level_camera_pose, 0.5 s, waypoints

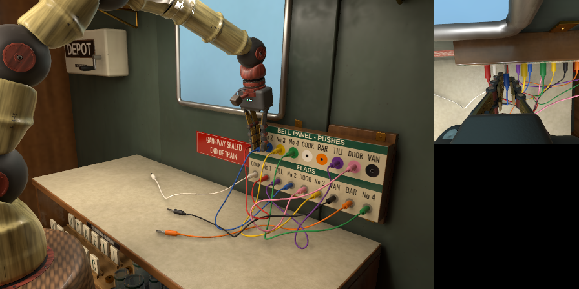R 134 260 1000, 15 98 14, 71 0 -70, 14. Base. Camera 486, 0 25 97, 100 -1 0
R534565500515598514571500430014 B500500500

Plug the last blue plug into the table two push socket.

R535565501515598514571500430000
